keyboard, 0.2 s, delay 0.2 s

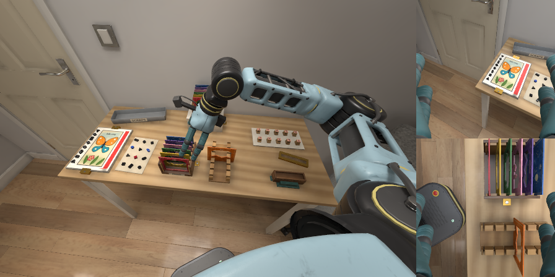R -49 368 321, -40 91 4, 11 0 99, 112, tips 19 -66 131, 19 66 131, -19 66 131, -19 -66 131. L -515 176 88, -34 36 87, 93 -1 37, 112, tips 19 66 131, 19 -66 131, -19 -66 131, -19 66 131. Base. Head -24 49. Camera 1420, 0 75 66, 100 0 0

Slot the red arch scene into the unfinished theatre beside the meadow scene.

esc
